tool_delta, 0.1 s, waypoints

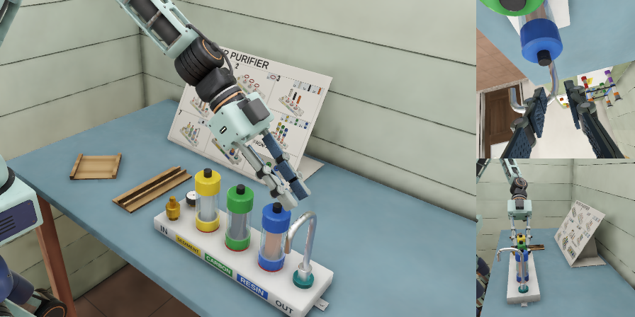R 110 415 576, 60 64 -48, 63 0 78, 29. Base. Camera 1471, 2 52 85, 100 -4 0

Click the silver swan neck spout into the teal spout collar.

R466503447499500499500 B500500500
